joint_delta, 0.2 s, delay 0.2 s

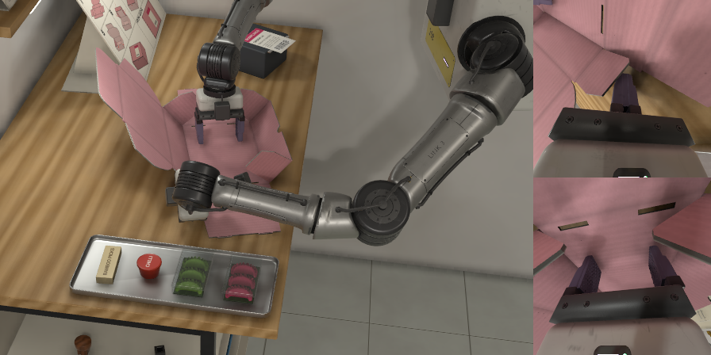R joints 84 13 -102 80 91 -69 -29, 556 13 17, -1 13 -99, -100 -10 0, 76. L joints 52 37 -44 68 94 -80 21, 632 259 27, 7 -66 -75, -7 74 -67, 0. Torso joints 274. Base. Camera 665 1615 1123, -11 -79 -60, -99 10 5

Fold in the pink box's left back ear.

R491501497497497508494501 L494553454714376539658501 B500500500
